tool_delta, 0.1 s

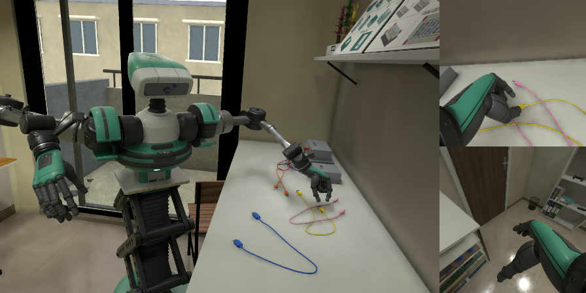R -329 353 649, 46 88 11, 20 1 -98, 96, tips 15 -12 123, 21 106 124, 4 106 125, -13 107 122, -28 104 102. L 438 514 1058, 11 90 -43, -97 0 -25, 13, tips 15 -27 124, 15 -67 126, 7 -44 74, -10 -40 66, -21 -39 59. Base. Camera 568, 2 29 96, 100 -5 0

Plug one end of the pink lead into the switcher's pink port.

R500500500 L494494495508501484499t500500500i500500500m500500500r500500500l501501499 B500500500
